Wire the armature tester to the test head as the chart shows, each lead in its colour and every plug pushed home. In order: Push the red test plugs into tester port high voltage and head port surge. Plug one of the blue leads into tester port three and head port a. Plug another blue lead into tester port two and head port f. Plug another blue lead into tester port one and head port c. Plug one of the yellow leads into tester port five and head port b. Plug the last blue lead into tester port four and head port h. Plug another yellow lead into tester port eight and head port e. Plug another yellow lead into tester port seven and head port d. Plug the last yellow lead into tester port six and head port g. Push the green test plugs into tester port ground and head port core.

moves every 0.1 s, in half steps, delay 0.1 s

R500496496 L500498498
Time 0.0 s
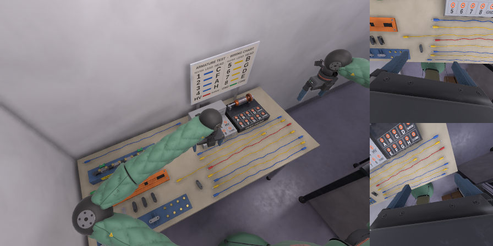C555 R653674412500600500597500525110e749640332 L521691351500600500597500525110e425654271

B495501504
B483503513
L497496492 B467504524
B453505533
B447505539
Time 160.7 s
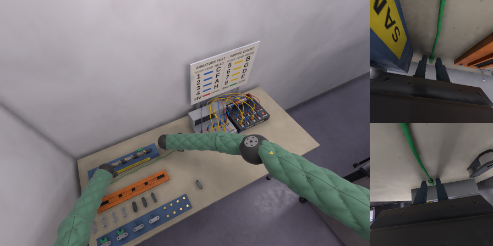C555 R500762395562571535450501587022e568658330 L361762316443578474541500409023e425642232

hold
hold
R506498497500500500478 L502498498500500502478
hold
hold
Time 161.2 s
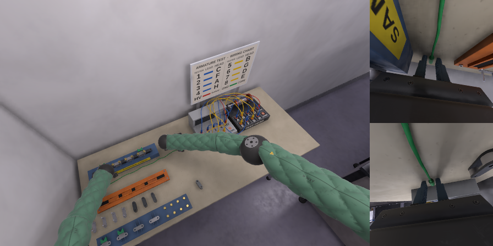C555 R500762396561571535450500587011e568659330 L361762316442578474541500409021e425642232

hold
hold
hold
R503482494498502504500 L508480501e517506522
R503462490497504506500 L514458502
R505434487495506509500e511468525 L519428506
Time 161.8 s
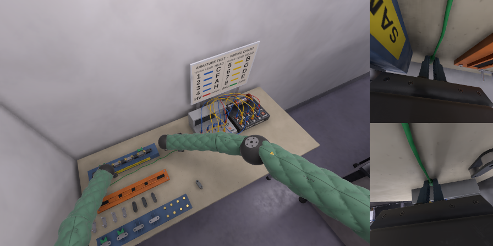C555 R500760395561572534451500587011e571656334 L362761317442577474541500409011e424638232

R504418481493508511500e520458532 L523412505
R508406481493510513500e526456535 L523400503
R510408481493510513500e530460531 L525402503
R519408486493510513500 L531404509500498498500
R529414491493510513500 L542414515
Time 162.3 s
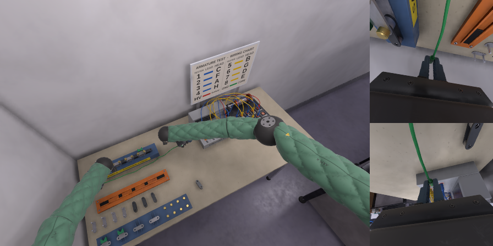C555 R501740391555579527457500590011e586642347 L367738318442578475541501409011e417622226

R549424503493510513500 L557424522500498498500e509474523
R566434513493510513500 L574434530502498496500e514480535
R583448521493510511500 L587446537502496496500e523486544
R591460526493508511500 L593456540501496494500
R596468531495508511500 L599466543501496494500
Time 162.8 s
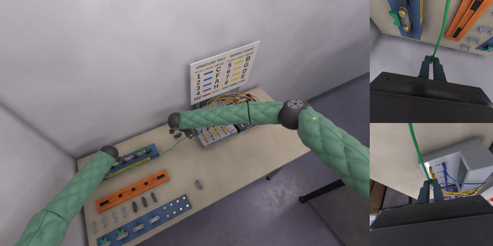C555 R516723393548586518465500593011e612633357 L384722326445580474543500410011e417612229

R598478533497508508500 L599476541503496494500
R598480533497506508500 L602478545504496496500e537514558
R598482533497506508500e578492509 L599480543503496494500e541510562
R599482535497506508500e575488506 L602478547503496494500e544512566
R601480537497506508500e575488502 L604478545503494494500e543514560
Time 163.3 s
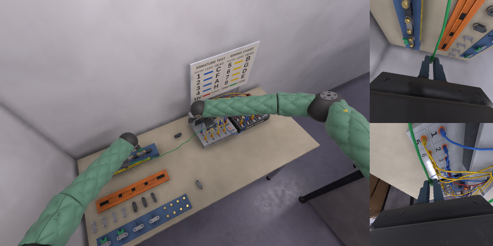C555 R541718402541590513470500595011e639629360 L410716337450583475546500411011e423611239

R599484535497506508500e572496498 L603482543503496494500e545518561
R601482535497506508500e574496496 L603480543503496494500e549518563
R598482533497506508500e570496492 L599478543503494494500e549518563
R598482533497506508500e567496490 L602480545503494492500e553522562
R596484533497506508500e563496489 L600482545505494491500e555522560
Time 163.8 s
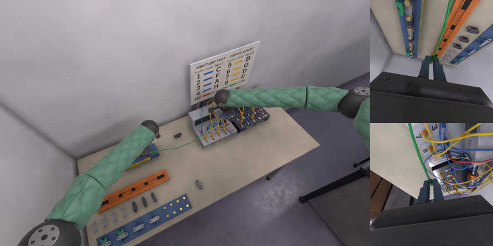C555 R567715412535593508475500597011e664626358 L437712349456586475550500413011e432611251

R594484534499506508500e559496487 L599484543507492489500e553522556
R592482534499508510500e557496486 L598484545509492487500e552524554
R593482538497508510500e557496484 L600484547509490487500e558528554
R593482538497508512500e549498484 L600486547511488487500e556528550
R595484542497508512500e548498482 L604488549512488485500e558530550
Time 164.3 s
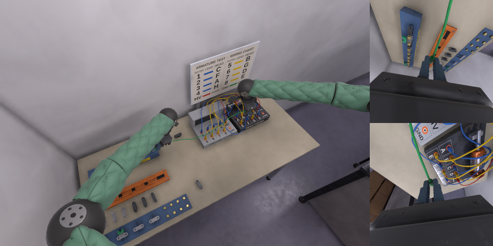C555 R592711421527596504481501598011e684622353 L463708362467592477556500417011e442614261

R591484542499508512500e542500483 L602490547512488483500e558530548
R592484544500510514500e536500484 L602488551514486482500e558530546
R592486546500510514500e532502484 L602488551516486482500e560532548
R592486548498510516500e527502487 L602488551516486482500e561532543
R586488547498510516500 L600490549516486482500e561530541
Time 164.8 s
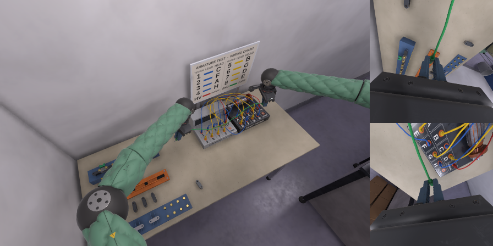C555 R616709433515599501489500599011e699620347 L490706375483598486566500425011e453618269

R588488548500512516500 L603490553518484482500e565532543
R588488550500512516500 L596488562520482482500e567532541
R584486553500512518500 L590490568524482479500e567536539
R579488558500514522500 L577494574526480479500e564540531
R570486565503516524500 L563494575528480479500e559538528
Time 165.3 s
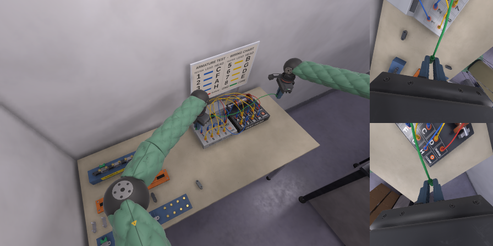C555 R639707447499600499500501600011e707620342 L515704392501600501576500435011e464624276

R552488571503518528500 L547494577530480481500e557534528
R530488573504520532500 L533496577530478481500
R502492572506522532500 L523496578530478481500
R480496569506522532500 L515500577532478482500
R460498559508522531500 L516502573532478484500
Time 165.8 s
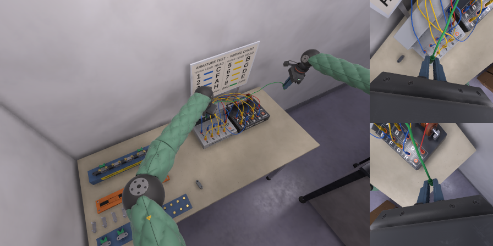C555 R648705467473596504517501599011e701625345 L526704412516595527587499451011e472631279

R451502546510522531500 L523504564533478486500
R446510524510522531500 L540512550535478488500e550536516
R450520500510520531500 L556520534535478490500
R456530463511520529500e520538482 L576530510531480492500
R460538432511518527500e548528464 L591538490529482493500
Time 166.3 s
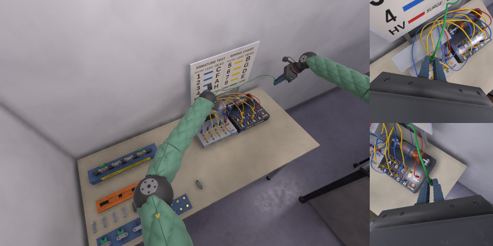C555 R636709474450585518535501594011e702632343 L536708426519581555595500469011e477638280

R466542411511516523500 L596538477527484493500
R467544407508512519500 L594542473525486493500
R472550413508510517500 L583550472522486496500
R475562422506510515500 L577562473518488496500
R487576441505506509500 L557576473514492498500
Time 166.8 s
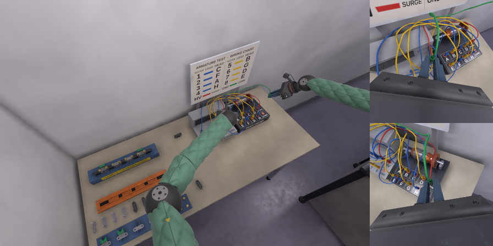C555 R628722454439573532547500589011e719634331 L560720421514567573598500482011e484655277

R498584460502502504500 L534586476508496499500e559568491
R503578475 L514584480e552550494
R502562484 L507562487e546534499
R501538490 L501540490e539522504
R499516494 L501520492
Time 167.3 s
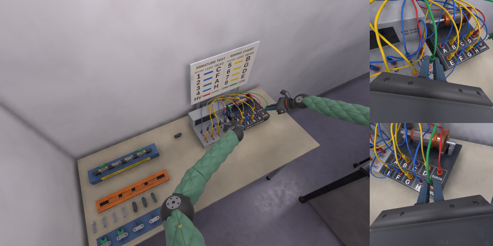C555 R628742447438570534548501588011e718642329 L567740417512563577599500485011e491668273

hold
L500498496
R500496498
hold
hold
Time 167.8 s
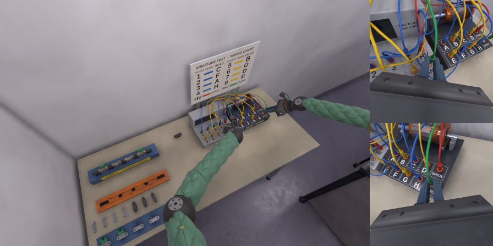C555 R628743446438570534548500588011e717643329 L567741417512563577599500485011e492668273

hold
L497496494
L495496492
L495496492
hold
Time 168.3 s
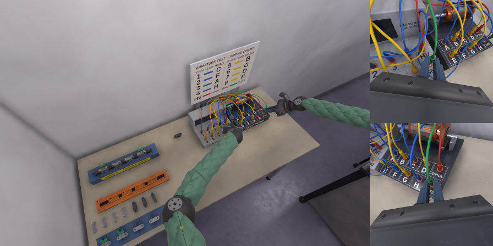C555 R628743446438570534548500588011e717643329 L566741417512563577599500485011e491669273

hold
hold
R496496498 L504502498
R492496499 L504508500
R494500499 L504512498
R498506496 L500514496
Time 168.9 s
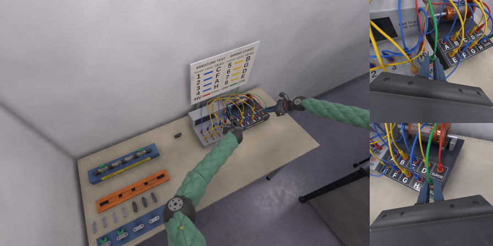C555 R627743447438570534548500588011e717644329 L566743417512563577599500485011e493669273

R500512496 L500516496
R500516496 L500520496
R500522496e467530512 L502524496
R498528496 L502530496
R498528496 L500530496
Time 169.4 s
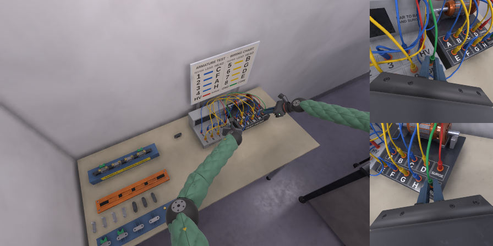C555 R627746447437570535548500588010e715646329 L566747417512562578599500485011e496672272

R498530498 L500530498
R498526496
R498522496 L500524496
R498508496 L500510496
R498494496 L500496496e504484514
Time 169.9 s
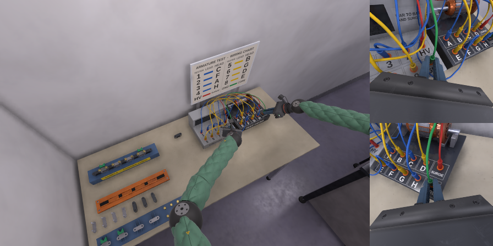C555 R627748447437569535548500588010e714648330 L566748417512561578599500485011e497673272

R498490496 L502492496e508482515
Le515488512
hold
hold
hold
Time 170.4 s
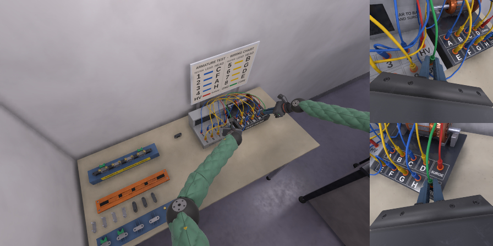C555 R627747447438571534548500588010e715645330 L566748417512563577599500485011e495671272

R500490496
R500490496500500500512 L500492496502500500511
hold
hold
hold
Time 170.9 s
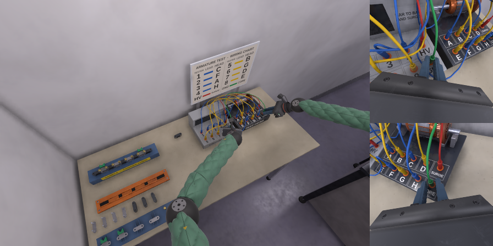C555 R627747447438571534548500588022e716645330 L566747417512563577599500485022e495671272

hold
hold
hold
hold
hold
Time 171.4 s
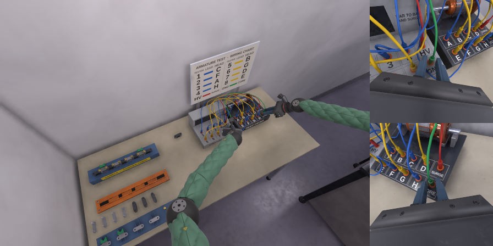C555 R627747447438571534548501588022e715645330 L566747417512563577599500485022e495671272

hold
R505486493 L499488488
R515474488500500500528 L498478478500500500528
R528456483 L496462462
R539444475 L492450447e457488491
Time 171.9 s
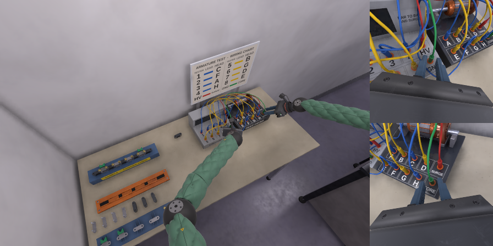C555 R630743445438571534548501588050e719642328 L566743413512563577599500485035e489671270

R549438470 L491444435
R556442465 L490446429
R562446463 L490448427
R558454463 L492454432
R547462475 L492466447e471490489
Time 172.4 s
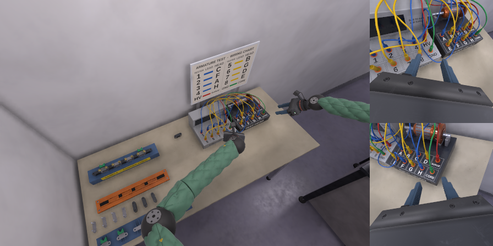C555 R644729437438571534548500587050e733629320 L563730396512563577599500485050e472670262

R530476482 L494476464
R511488491 L496488484
hold
hold
hold
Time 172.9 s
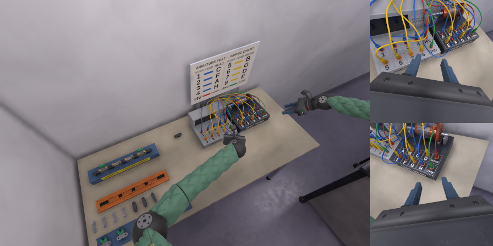C555 R648727435438571534548501588050e736626317 L562728392512563577599500485050e468668261

hold
hold
R502494496
R502494496
hold
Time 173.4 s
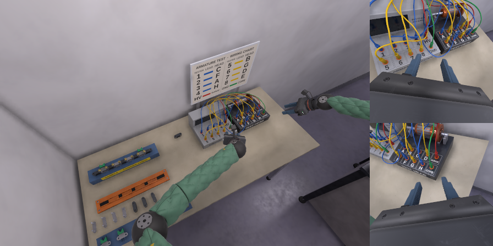C555 R649726435438571534548501588050e736625317 L563728392512563577599500485050e468668261

hold
hold
hold
hold
L500496496
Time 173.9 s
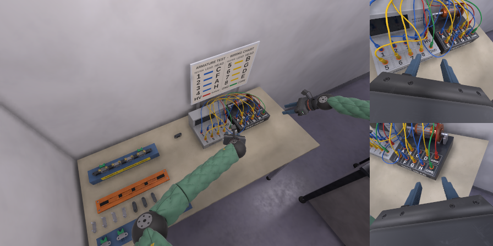C555 R649727435438571534548501588050e736625317 L563728392512563577599500485050e468668261

hold
hold
hold
hold
hold
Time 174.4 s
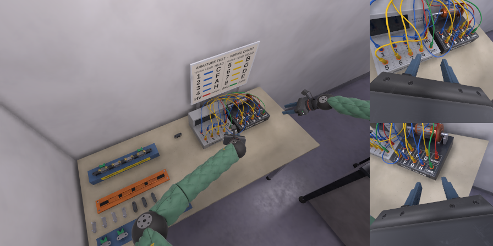C555 R649726435438571534548501588050e736625317 L563728392512563577599500485050e468668261

done
